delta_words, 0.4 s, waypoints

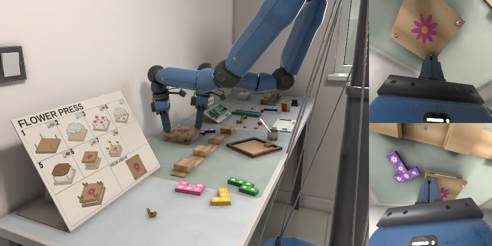R 54 384 1324, -14 99 -5, -6 -6 -100, 6. L -80 384 1282, 14 99 5, -6 6 -100, 5. Base. Camera 443, 0 27 96, 100 2 0

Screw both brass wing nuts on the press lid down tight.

R away 1 tipnear 7 cw 50 tipright 2 close 3 L down 1 away 1 tipaway 7 cw 50 tipleft 2 close 1 B500500500
